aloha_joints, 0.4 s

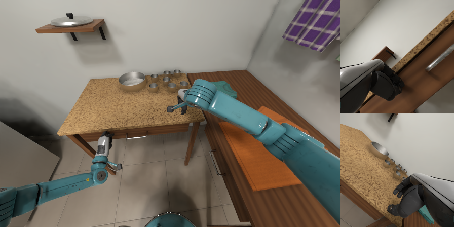R joints 68 22 -62 108 24 -90 59, 561 -54 924, 15 2 -99, 98 12 15, 31, tips 15 24 124, 21 70 126, 4 70 125. L joints 37 46 -85 76 -74 -72 145, 544 337 723, 86 11 -50, -49 -7 -87, 0, tips 12 -42 120, 23 -47 125, 3 -49 125. Torso joints 254. Base. Head 0 47. Camera 169 0 1308, 68 0 -73, 0 -100 0
[0.642, 0.799, -1.485, 1.318, -1.299, -1.261, 2.532, 0.00, 0.012, -0.042, 0.120, 0.023, -0.047, 0.125, 0.003, -0.049, 0.125, 1.182, 0.384, -1.075, 1.891, 0.411, -1.570, 1.023, 0.32, 0.015, 0.024, 0.124, 0.021, 0.070, 0.126, 0.004, 0.070, 0.125, 0.254, 0.000, 0.000, 0.000, 0.000, 0.819]

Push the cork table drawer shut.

[0.653, 0.786, -1.481, 1.290, -1.299, -1.249, 2.543, 0.00, 0.012, -0.042, 0.121, 0.023, -0.051, 0.126, 0.002, -0.053, 0.126, 1.182, 0.382, -1.075, 1.886, 0.412, -1.567, 1.021, 0.33, 0.015, 0.024, 0.124, 0.021, 0.070, 0.126, 0.004, 0.070, 0.125, 0.254, 0.000, 0.000, 0.000, 0.000, 0.822]
